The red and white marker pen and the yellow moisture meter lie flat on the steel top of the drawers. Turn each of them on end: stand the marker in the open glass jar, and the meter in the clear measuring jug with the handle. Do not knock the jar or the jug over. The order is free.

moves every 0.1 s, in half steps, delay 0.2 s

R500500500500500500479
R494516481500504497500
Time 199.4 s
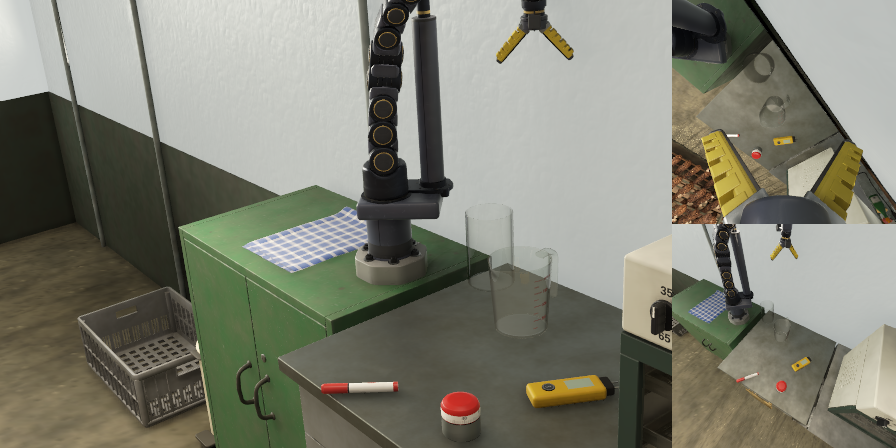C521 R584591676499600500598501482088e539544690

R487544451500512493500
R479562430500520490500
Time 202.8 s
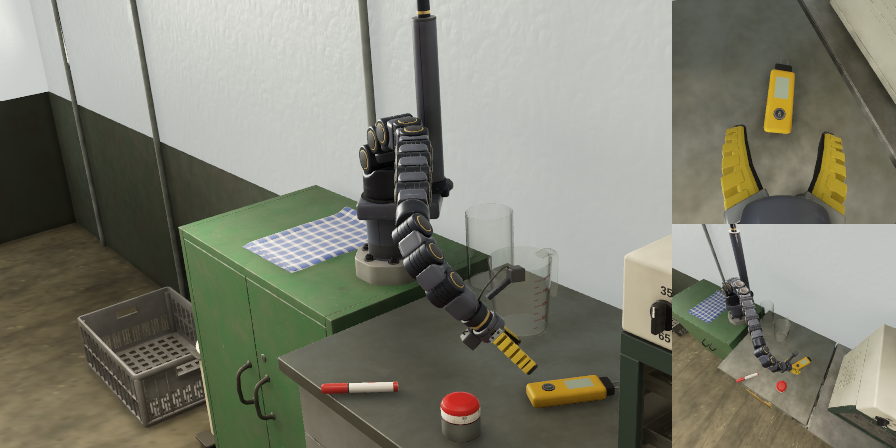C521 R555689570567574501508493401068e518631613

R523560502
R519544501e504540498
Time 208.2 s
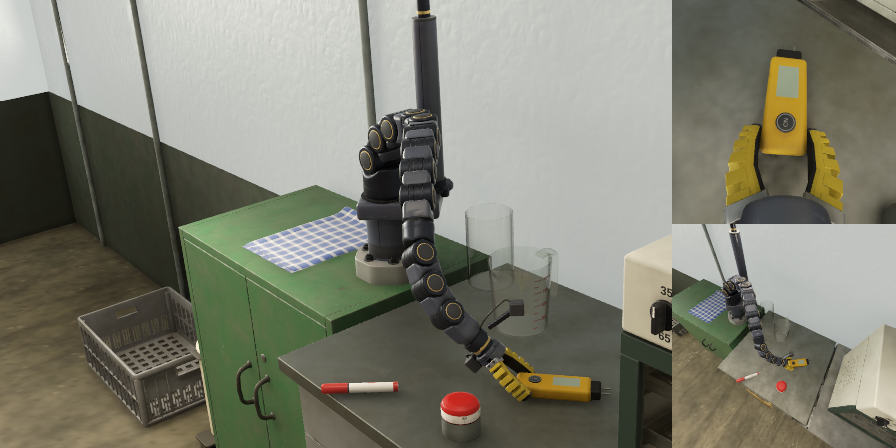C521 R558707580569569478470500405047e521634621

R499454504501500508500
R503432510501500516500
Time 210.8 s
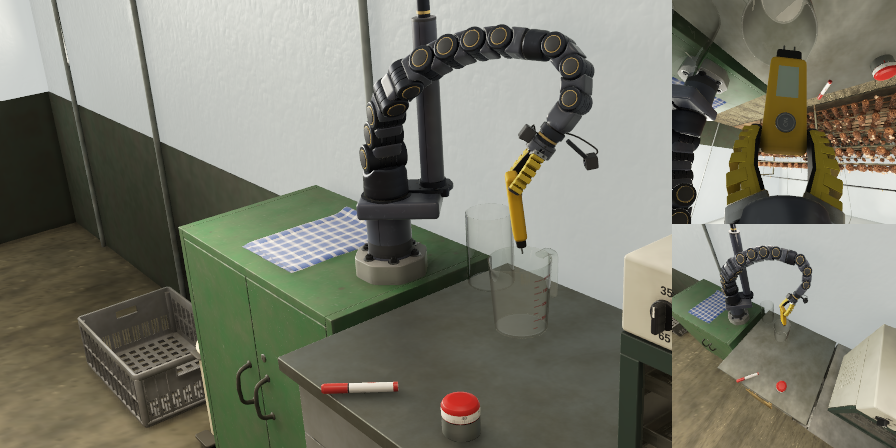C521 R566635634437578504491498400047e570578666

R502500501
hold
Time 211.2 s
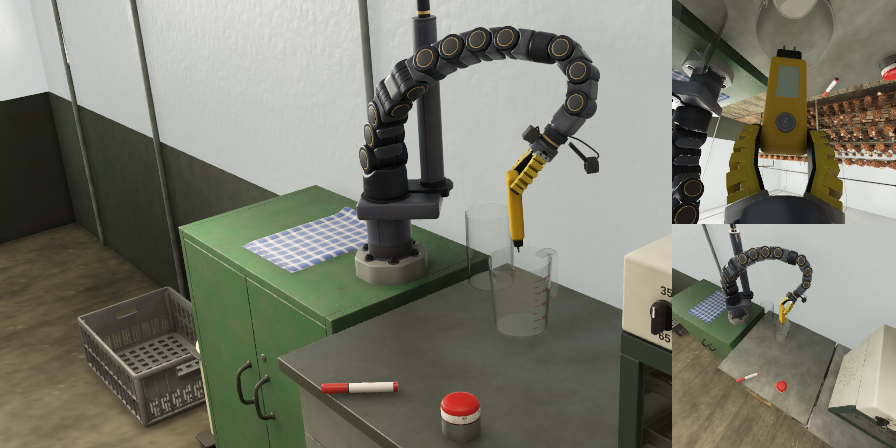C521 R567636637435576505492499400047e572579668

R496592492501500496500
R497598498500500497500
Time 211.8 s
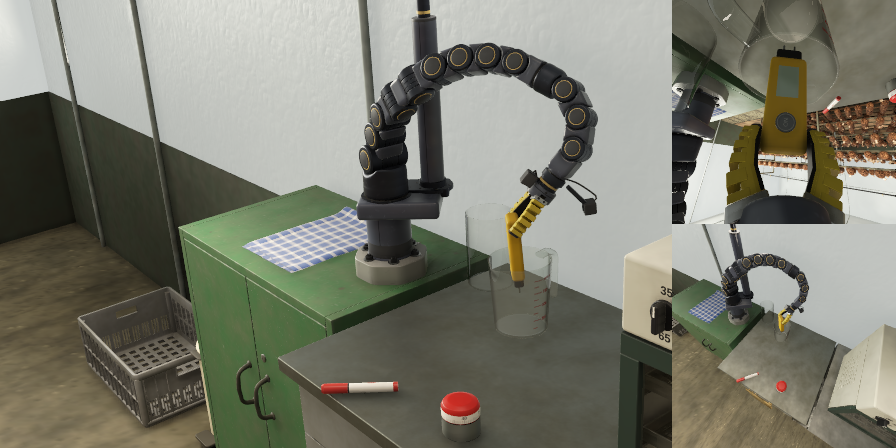C521 R566659636437577505491500400047e575590663

R500546500
R503532500
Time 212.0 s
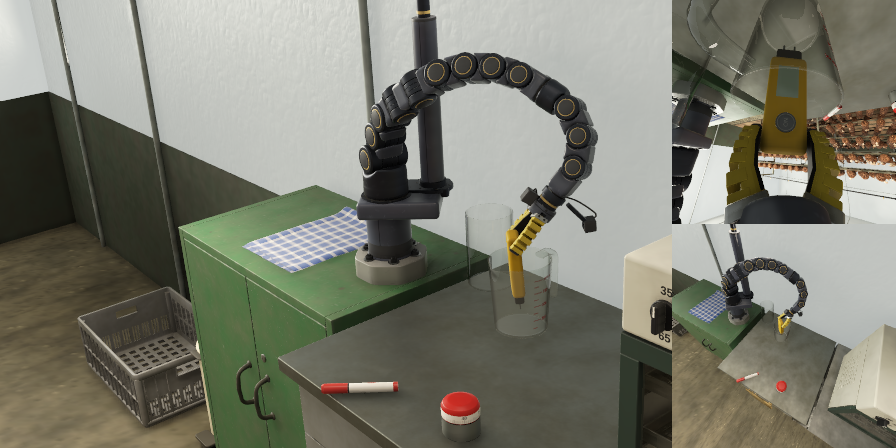C521 R566667636437577505491500400047e576595661

R502518501
R500506500
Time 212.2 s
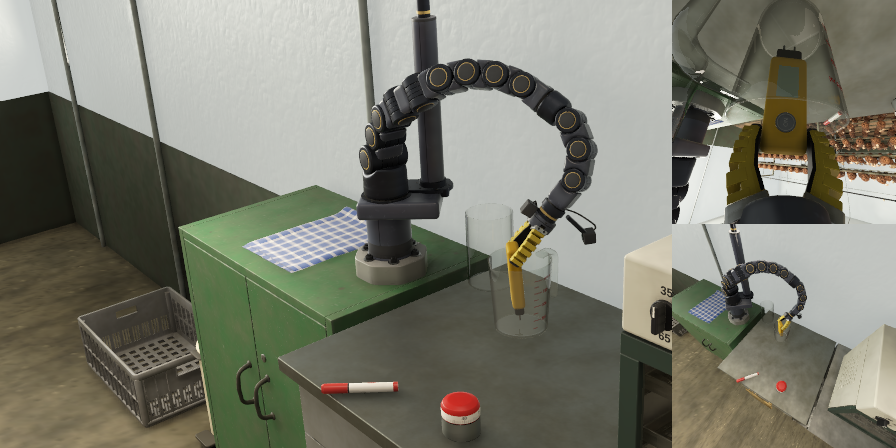C521 R566673636437577505491500400047e577599660

hold
hold
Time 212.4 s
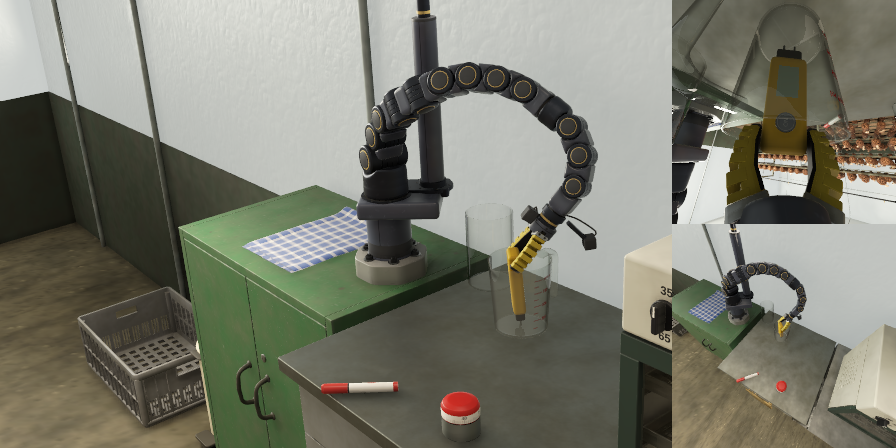C521 R566675636437577505491500400047e577601660

R500500500500500500510
R500500500500500500506
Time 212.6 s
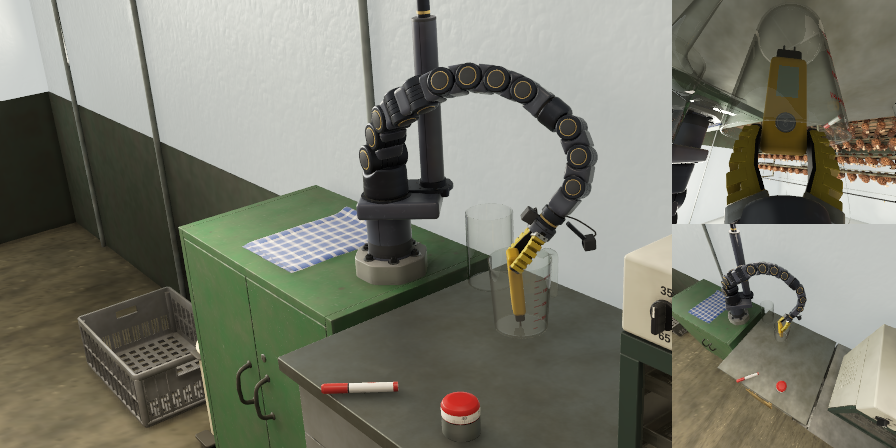C521 R566675636437577505491500400047e577601660

hold
R500478500
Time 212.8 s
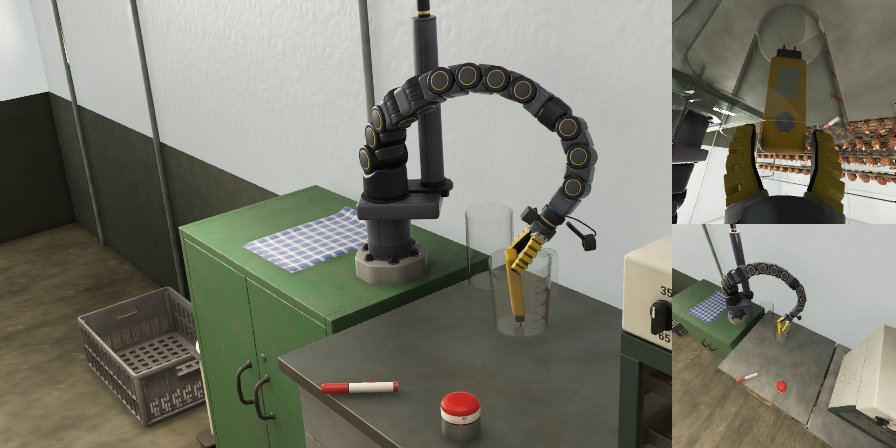C521 R566675636437577505491500400059e577601660

R500450500
R480446483
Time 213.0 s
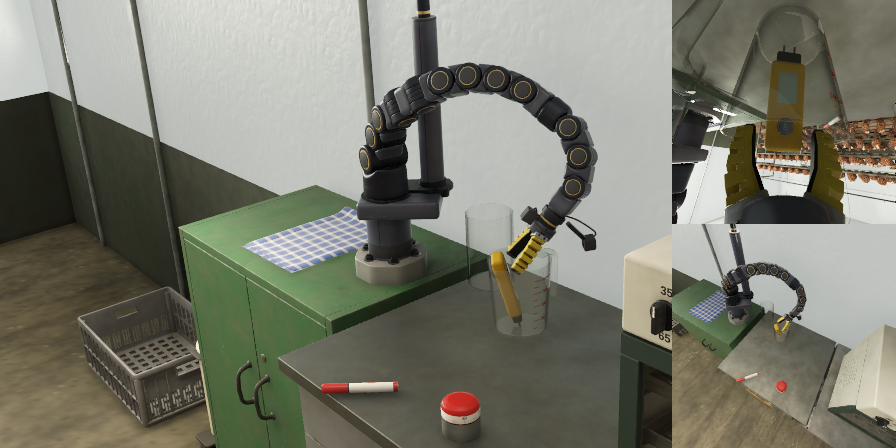C521 R566674636437577505491500400056e577601660

R454460458
R433482439500500503500
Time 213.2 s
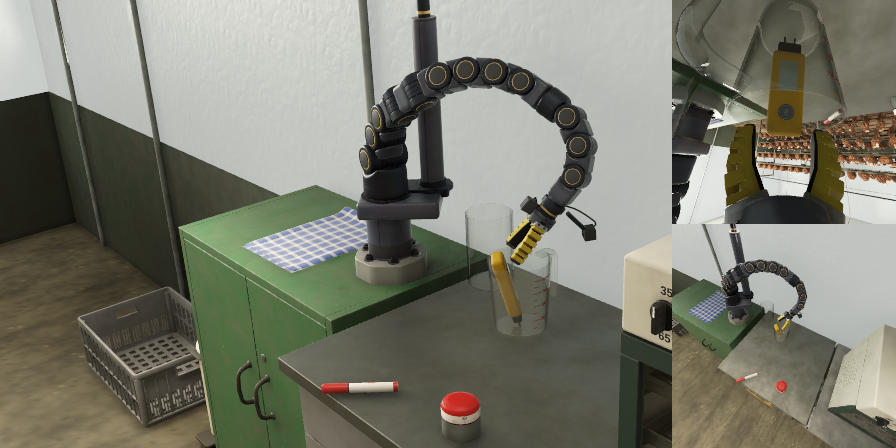C521 R566668636437577505492500400056e577597661

R423502429501500506500
R420514426501500506500
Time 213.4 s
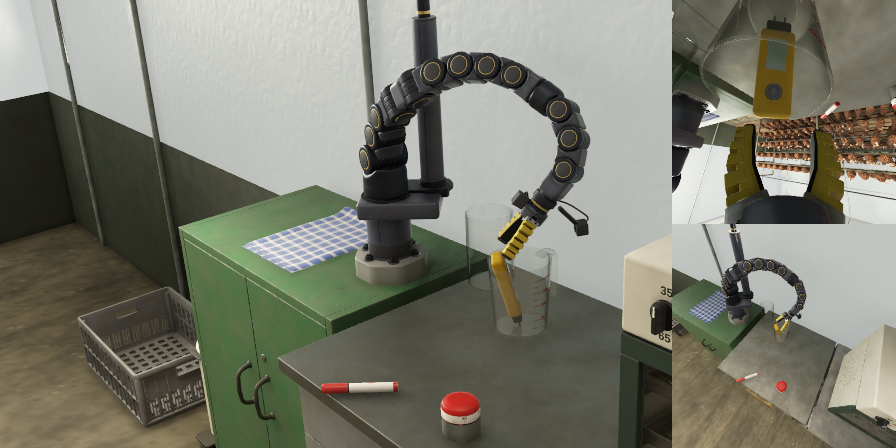C521 R560665630437577505491500400056e573594659

R419520428499500504500
R419522428499500504500
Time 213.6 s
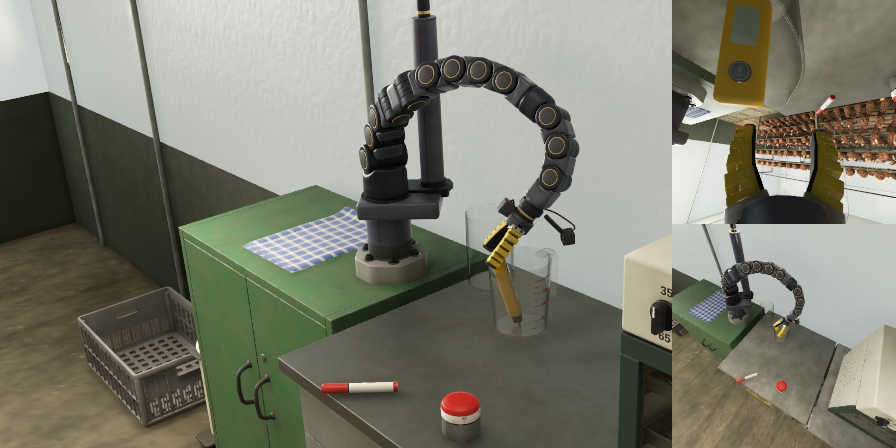C521 R551666622435576506491500400056e569594653

R422526428499500504500
R422532430501500506500
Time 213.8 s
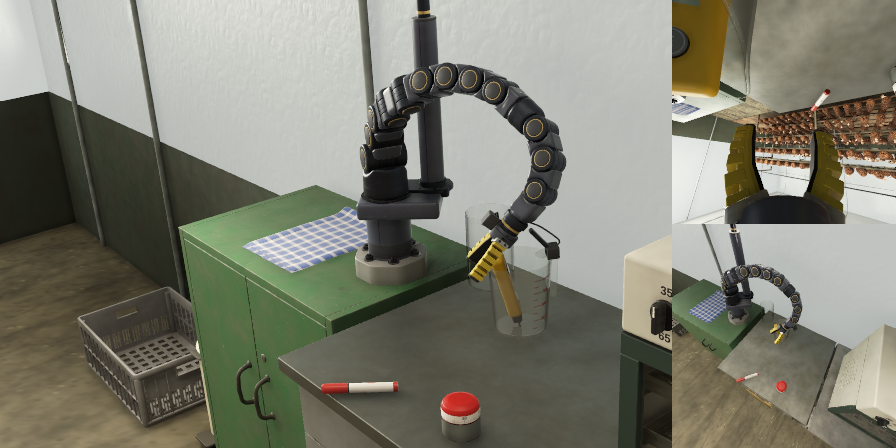C521 R542668614434575506491500400056e563597646

R422536430
R426540431500498503500
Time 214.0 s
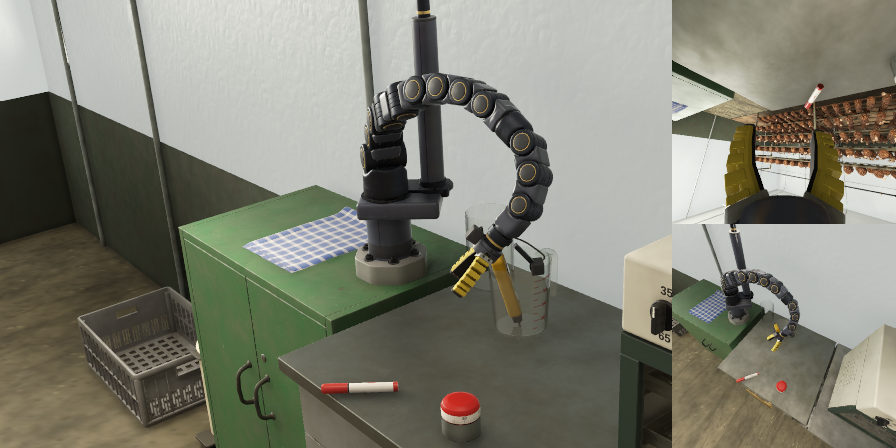C521 R534671607433574506491500400056e557600639

R427546434499500504500
R432552440499500504500
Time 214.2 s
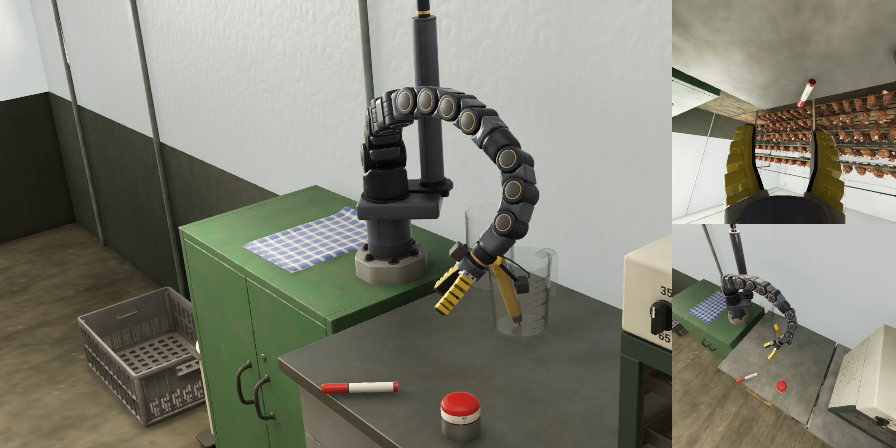C521 R525675599432573506491500400056e551605632

R441554449
R462540467
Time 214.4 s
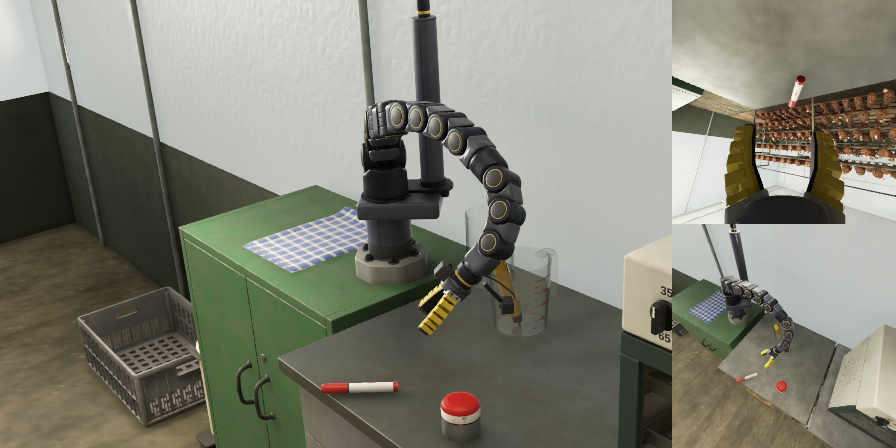C521 R517680592430572506491500400056e544612626

R482518487
R498502496499500502500
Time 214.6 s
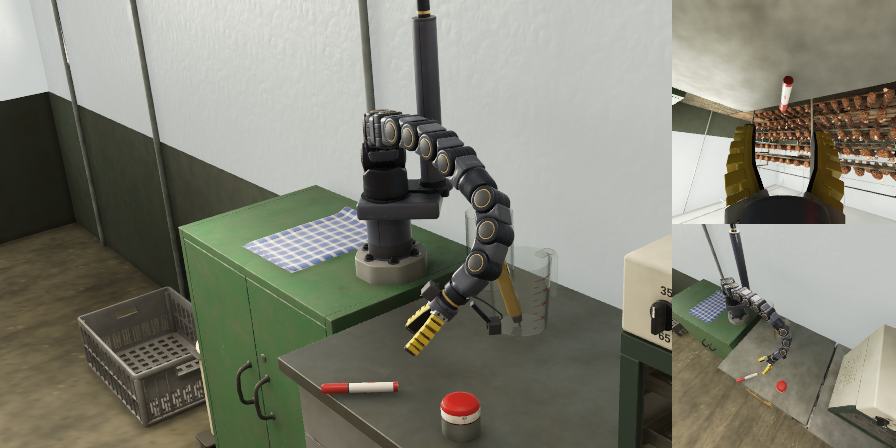C521 R512686587430571507491500400056e539619621

hold
R502500501500500500484
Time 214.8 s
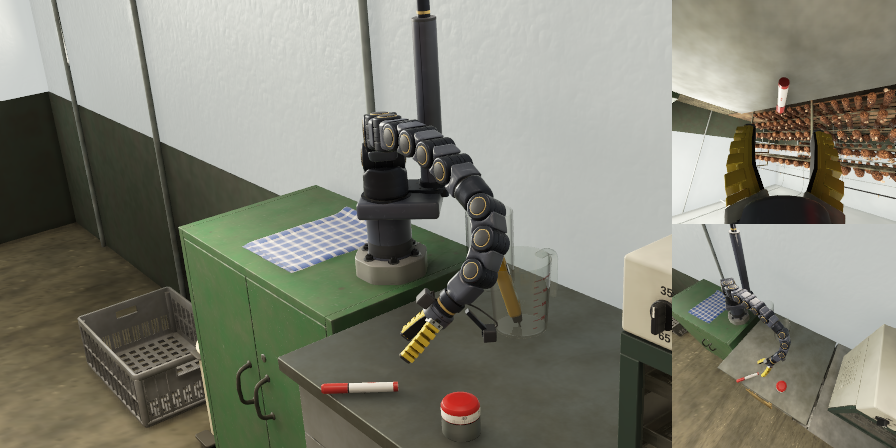C521 R510687586430571506491500400056e537622620

R492524504
R478560506500498500500
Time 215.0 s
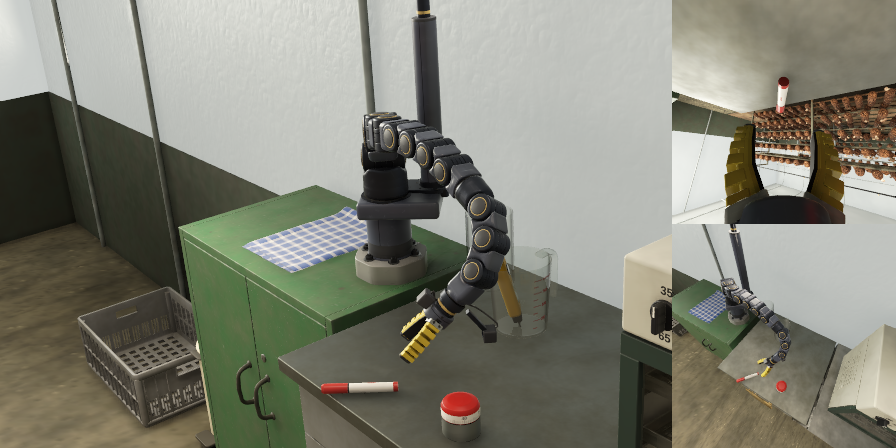C521 R511687586429571506491500400055e537622620

R471576506
R472574504
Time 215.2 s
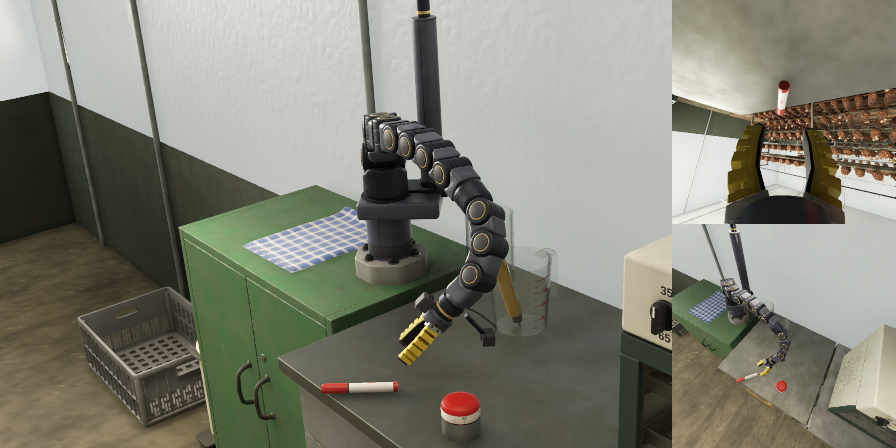C521 R509691586429571506491500400042e537623620

R476558502
R482540501
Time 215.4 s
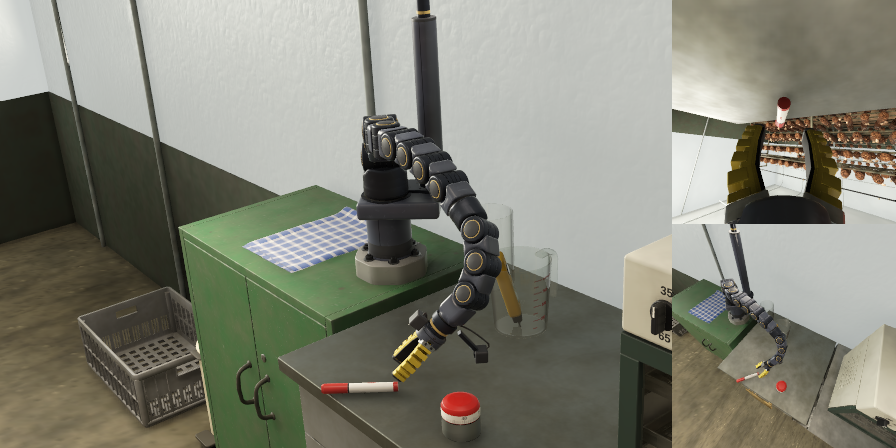C521 R506700587429571506492500400042e535629619

R492524501
hold
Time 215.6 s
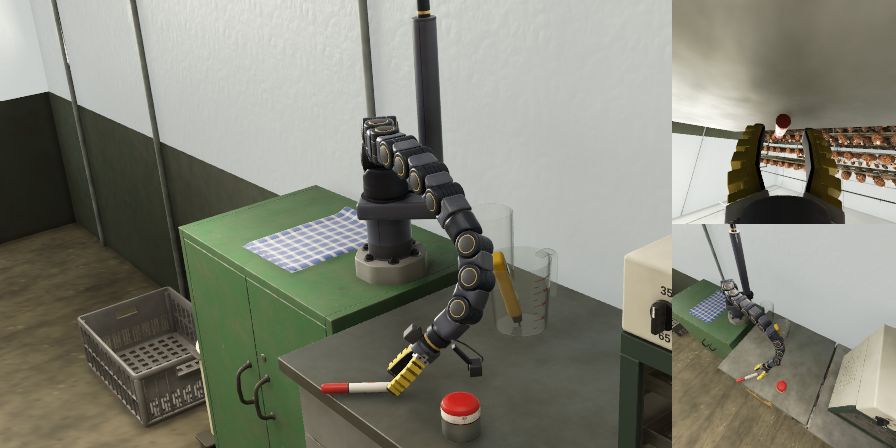C521 R504705587429570506492500400042e533635618

hold
hold
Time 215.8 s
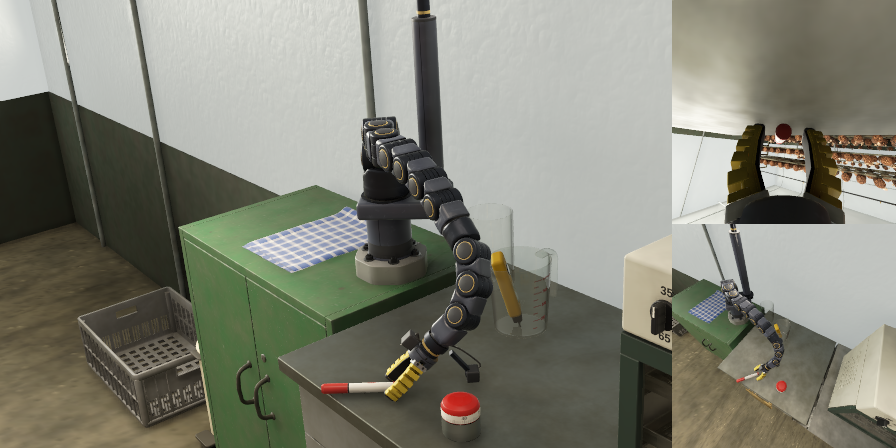C521 R503707587429570506492500400042e532637618

R500500500
R500500500500500500460
R500500500500500500460
R500500500500500500460
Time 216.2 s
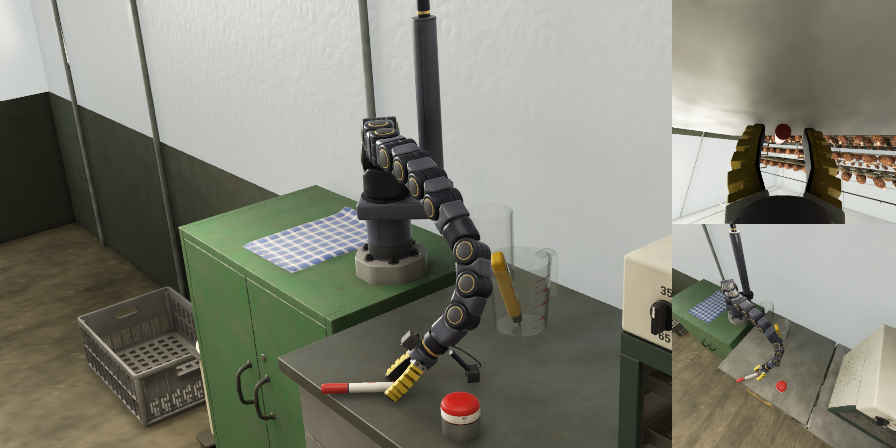C521 R503707587429571506492500400042e532637618

R500500500500500500471
hold
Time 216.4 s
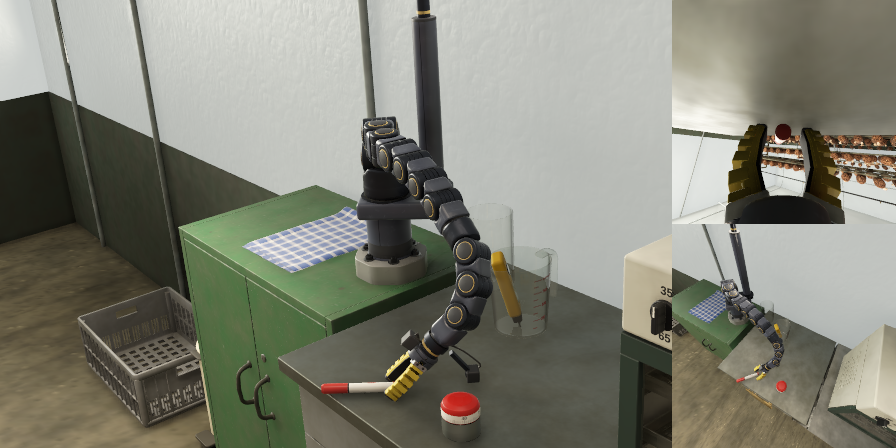C521 R503707587429571506492500400029e532637618

hold
R500496503
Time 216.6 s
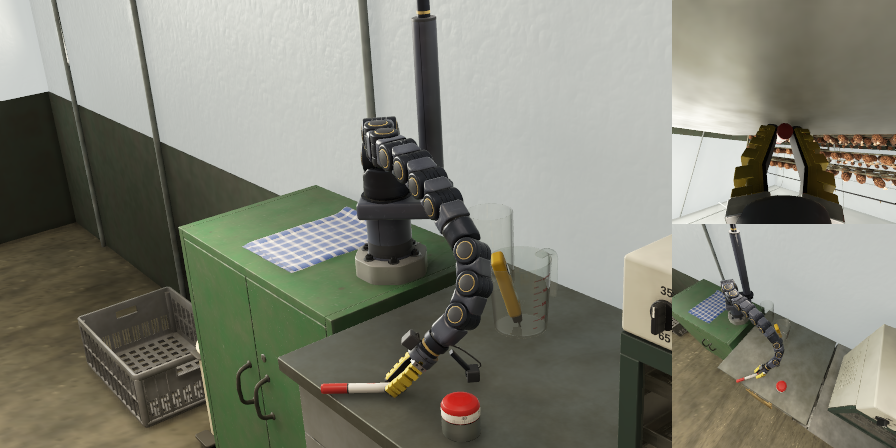C521 R503707587429570506492500400012e532637618

R503476510504498498500
R510452520508496496500
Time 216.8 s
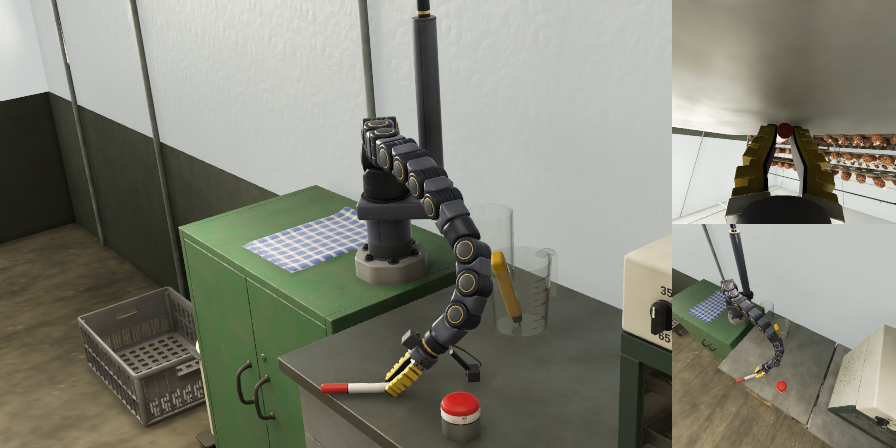C521 R503707587429570506492500400011e532637618

R522442538514492491500
R531438552519490487500
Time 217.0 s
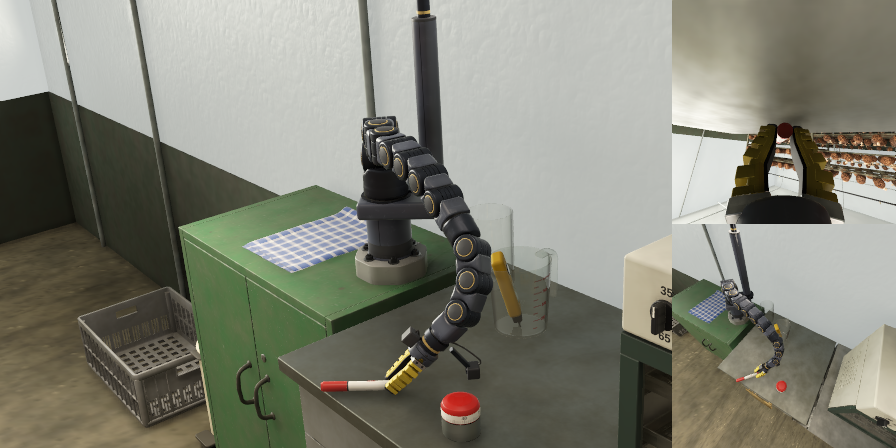C521 R503705588430571506493501400010e532634618

R534440562525488486500
R537442562526486485500
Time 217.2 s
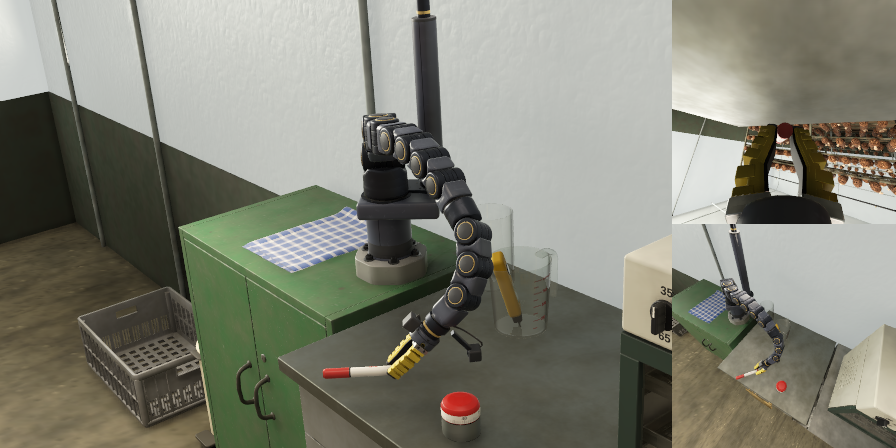C521 R506698592432573507496506400010e534626620

R537444562525484483500
R535446560526484482500
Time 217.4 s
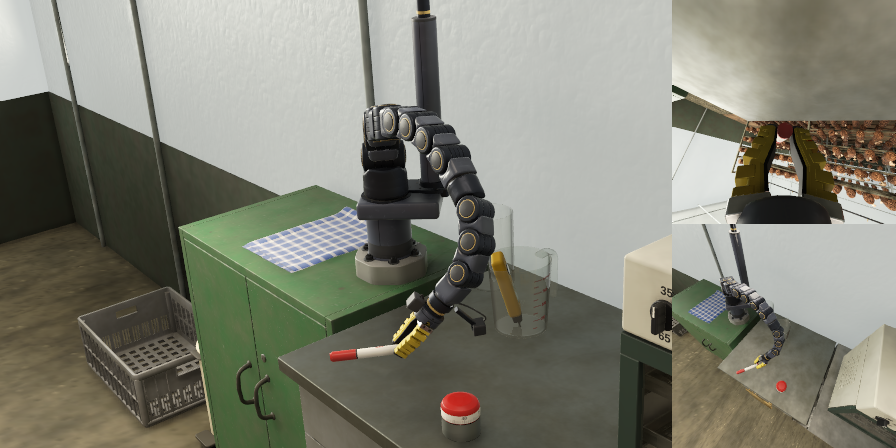C521 R509692598436576511501515401010e537616624

R533448559524484481500
R535452558523484479500
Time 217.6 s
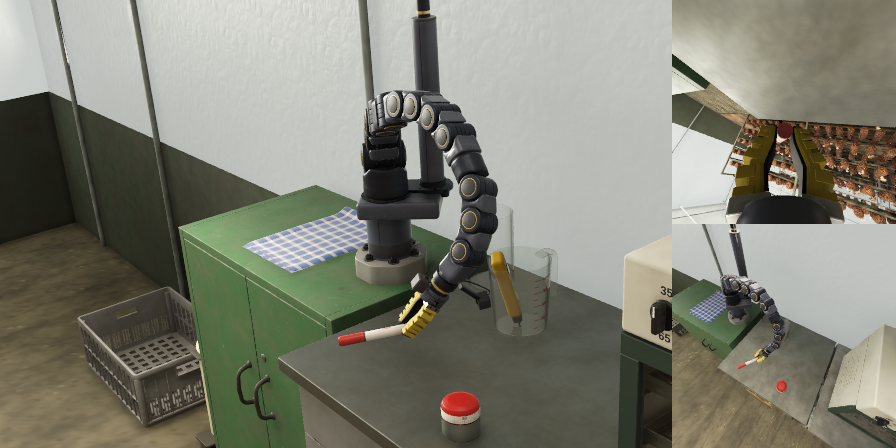C521 R513686605440579514508523403010e540608628

R533454556523482479500
R533452554523482479500
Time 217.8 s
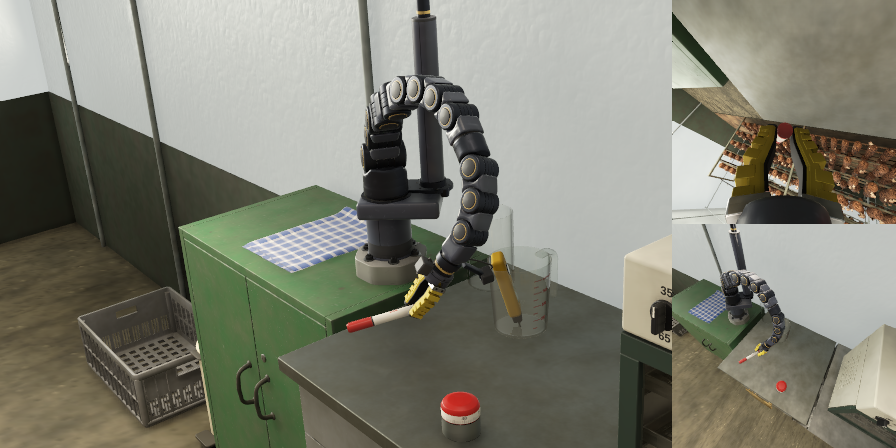C521 R517680612445581518516531406010e542600632

R531456555523482479500e492444531
R533456554521482478500e486446532
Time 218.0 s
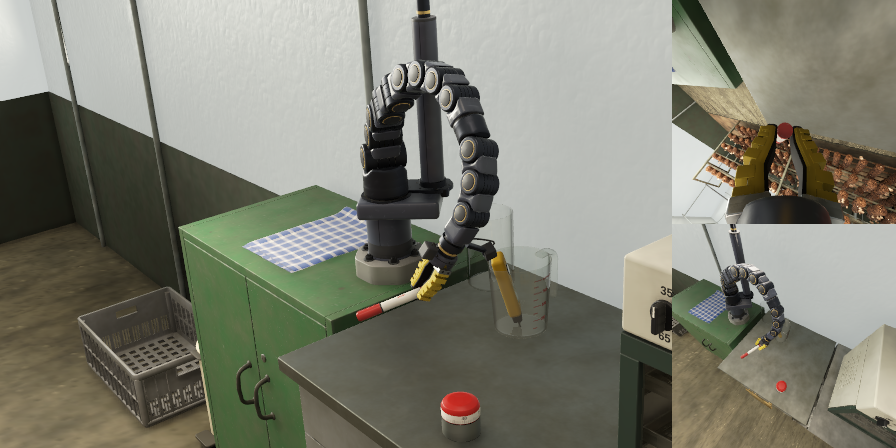C521 R521675618450584521525537410010e543593637

R530458557521480478500e487452535
R531458555518480479500e486452537
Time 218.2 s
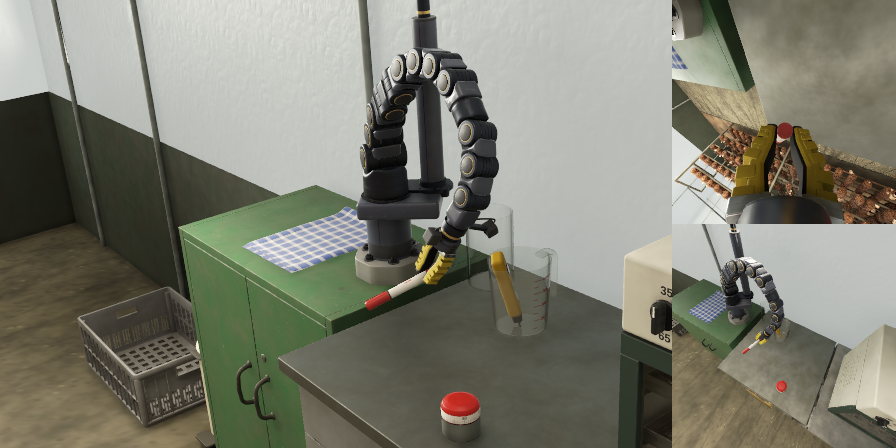C521 R524670624455586524534542416010e542587640

R533460554517480477500
R531458555518480476500
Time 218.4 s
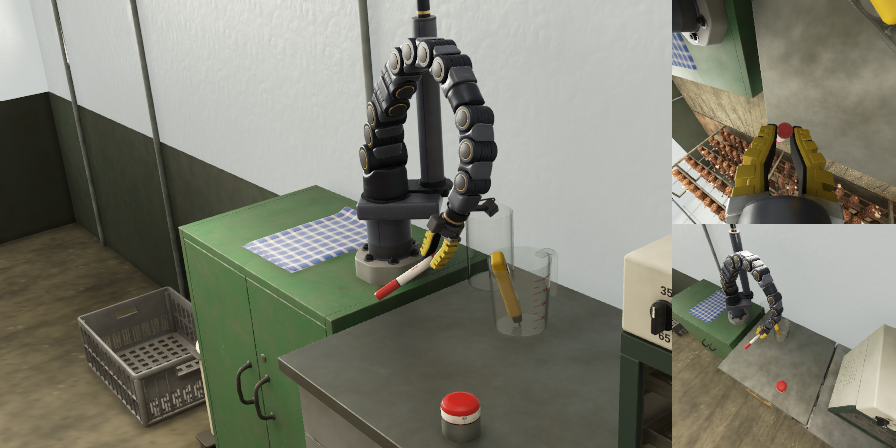C521 R527665630461588528544545422010e541582644

R531460555518482476500
R531460555515482476500
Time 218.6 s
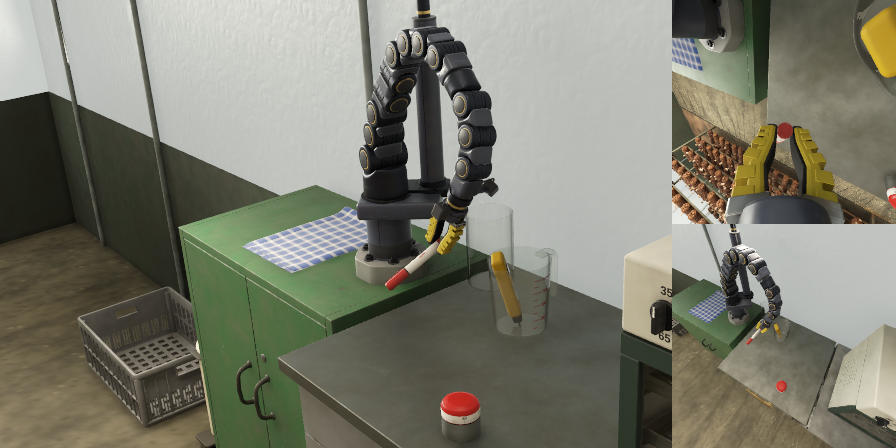C521 R531661636466589530554545429010e539577648

R532460558513480475500
R533460559515480473500
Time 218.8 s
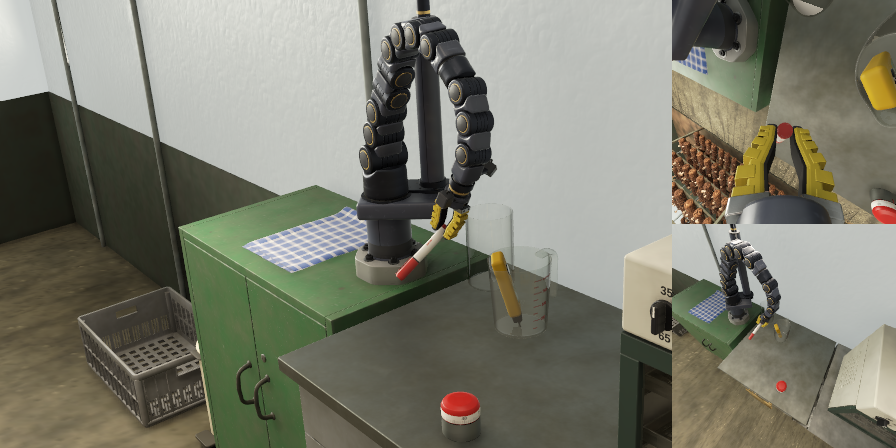C521 R535656642472590534563544436010e536572652

R535462560512480474500
R536462559512480474500
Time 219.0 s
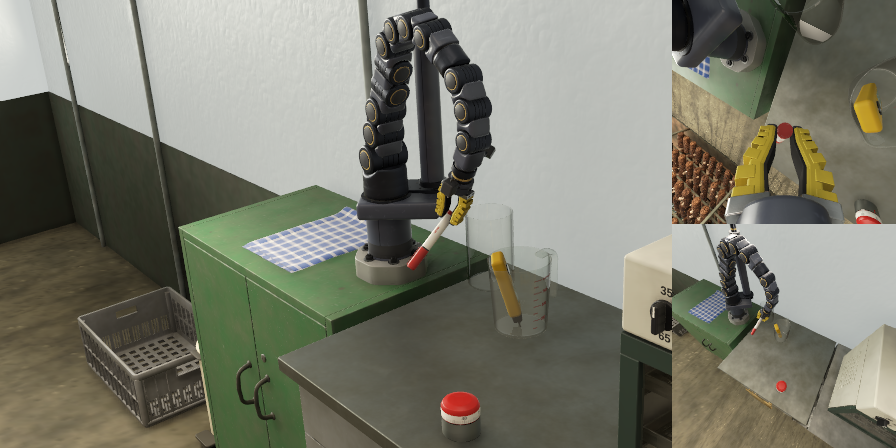C521 R538652649478590537571541443010e534568656

R537462562510480473500
R537464564509480474500
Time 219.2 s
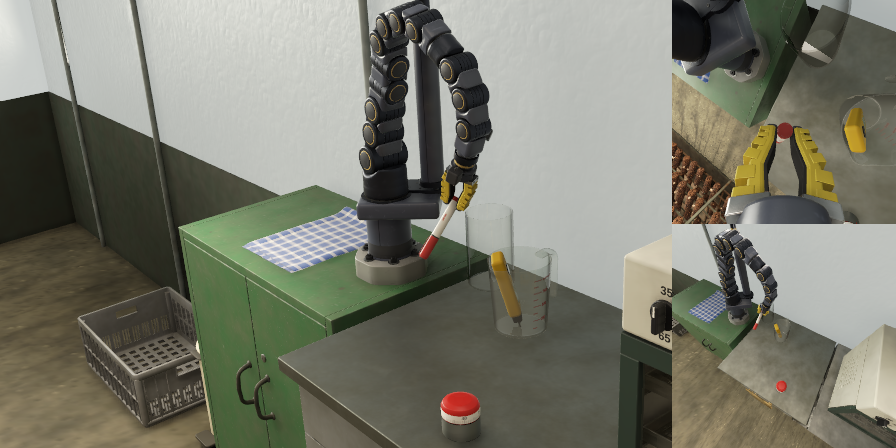C521 R542648655484590539579536451010e531565661

R539464568509480474500
R541466572509482474500
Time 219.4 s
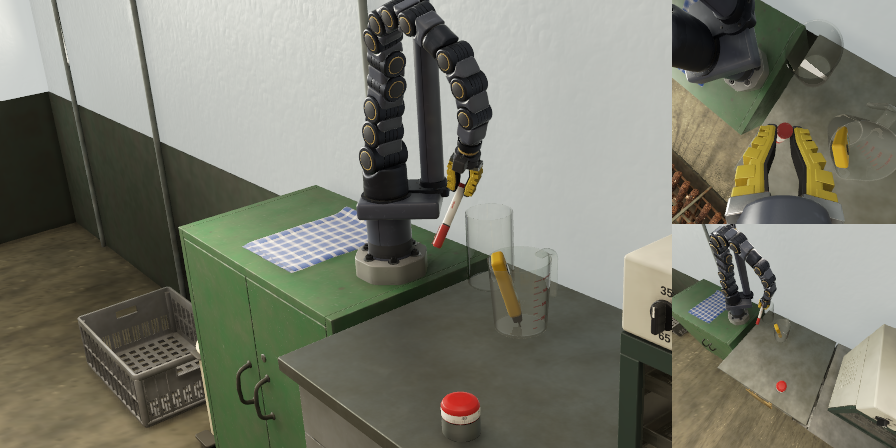C521 R546644662490590542586529458010e528562665

R544470575507482473500e474492533
R543476576505484474500
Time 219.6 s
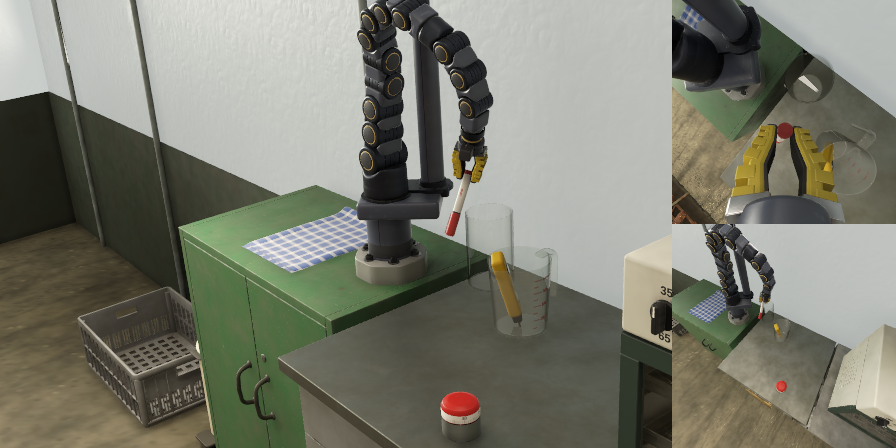C521 R550640670495590544592522466010e526560669

R543488576505486476500
R537496564504488481500
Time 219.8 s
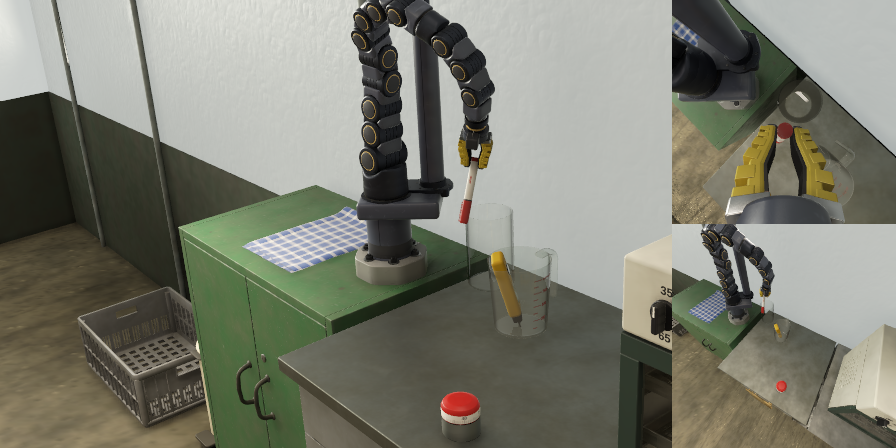C521 R555636678501589546595513473010e523559673

R521500535
R506500509500498497500
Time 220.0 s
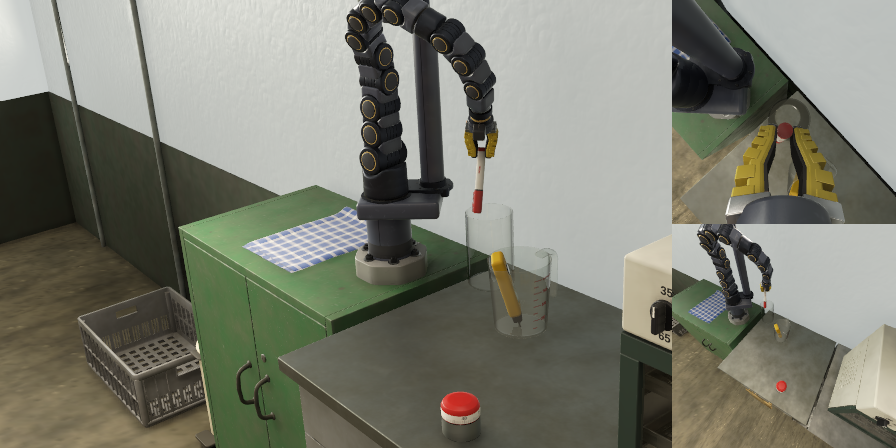C521 R560635686507588548598504478010e522559676

hold
hold
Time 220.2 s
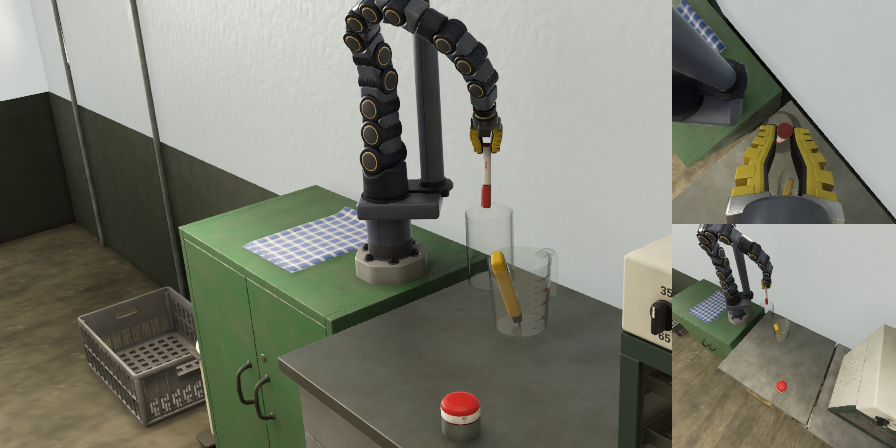C521 R562635691509587549598500481010e522559677

hold
R501544498
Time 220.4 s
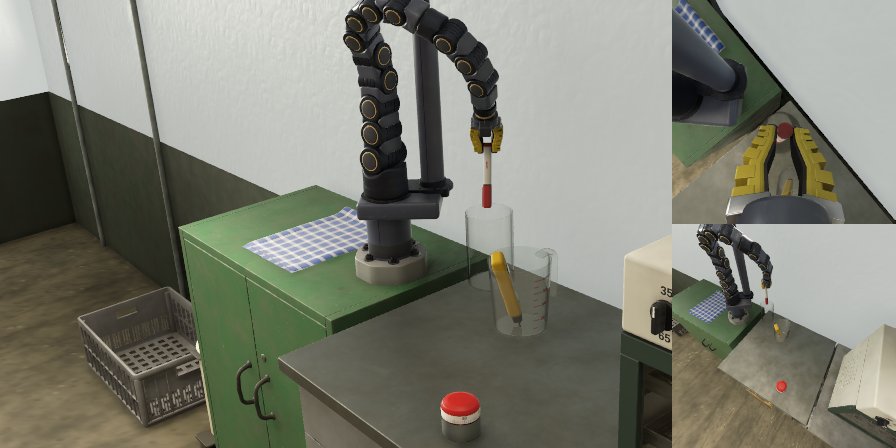C521 R562635691509587549598500482010e522559677

R500590497
R500610497
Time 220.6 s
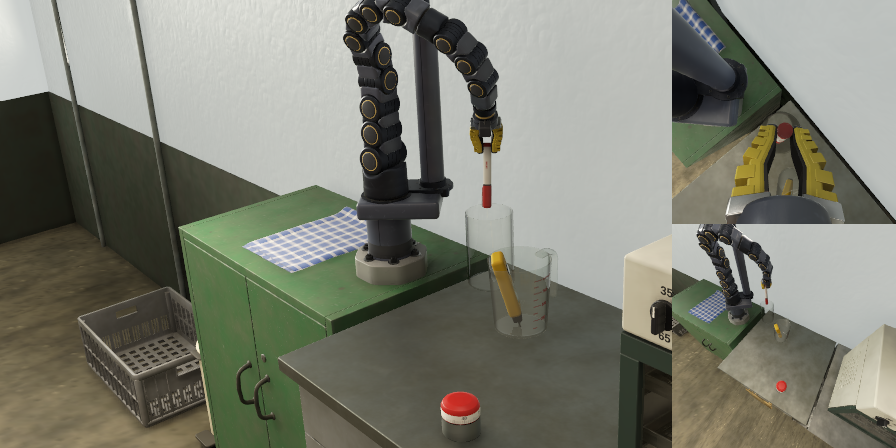C521 R562636691509587549598500481010e522559677

R500608497
R500602497
